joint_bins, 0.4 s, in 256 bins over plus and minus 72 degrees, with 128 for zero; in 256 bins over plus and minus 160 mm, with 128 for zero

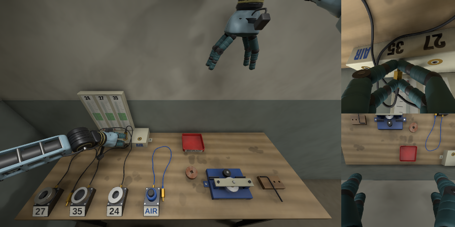R joints 139 13 -132 42 -40 110 109, 533 -203 456, 0 0 -100, 0 100 0, 112, tips 19 -66 131, 19 66 131, -19 66 131, -19 -66 131. L joints 78 77 -99 120 -125 38 128, 514 256 77, 59 -26 -77, 35 94 -5, 0, tips 19 5 129, 19 -7 130, -19 -6 130, -19 6 130. Torso joints 723. Base. Camera 139 0 581, 75 -1 -66, -1 -100 0

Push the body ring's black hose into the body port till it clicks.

128 128 128 128 128 128 128 255 128 128 128 128 128 128 128 128 128 128 128 128 128 128 128 128 128 128 128 16 128 137 131 128 119 132 128 123 131 128 133 131 128 128 128 128
